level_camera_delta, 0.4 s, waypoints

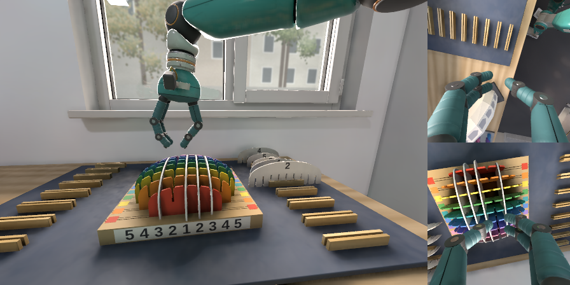R -86 67 339, -12 99 -1, -99 -12 -3, 19, tips 0 -19 146, 12 17 147, -12 17 147. L -437 -40 147, -1 100 6, 25 6 -97, 20, tips 0 19 145, 12 -18 147, -12 -18 147. Base. Head 12 12. Camera 219, 0 21 98, 100 0 0

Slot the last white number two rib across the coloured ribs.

R590501519498553498501t500500500i500500500m500501500 L500500500500500500501t500500500i500500500m500500500 B500500500
